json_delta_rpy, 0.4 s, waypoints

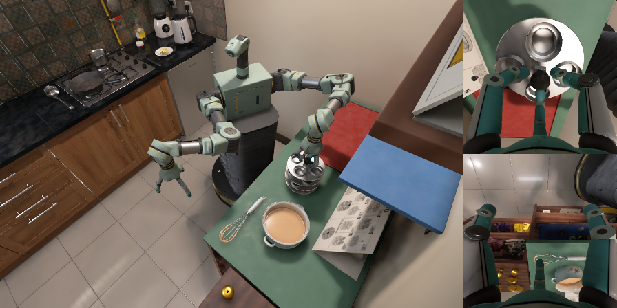R 427 -485 188, 0 0 -100, 0 100 0, 142, tips 0 -82 147, 71 41 147, -71 41 147. L 524 119 175, -1 0 -100, -48 -88 0, 40, tips 0 28 146, 24 -14 146, -24 -14 146. Base. Camera 1056 -397 1069, -61 17 -77, 35 94 -6

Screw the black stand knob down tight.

{"right": {"position": {"x": -0.1, "y": 0.0, "z": 0.0}, "rotation": {"roll": 0.0, "pitch": -0.1, "yaw": 0.0}}, "left": {"position": {"x": -0.2, "y": 0.3, "z": 0.4}, "rotation": {"roll": 0.3, "pitch": -0.2, "yaw": 63.4}, "thumb": {"thumb_x": 0.0, "thumb_y": -1.0, "thumb_z": 0.0}, "index": {"index_x": -0.1, "index_y": 0.0, "index_z": -0.1}, "middle": {"middle_x": 0.4, "middle_y": 0.2, "middle_z": 0.0}}, "base": {"forward": -0.1, "left": 0.1, "turn_left": 0.0}}
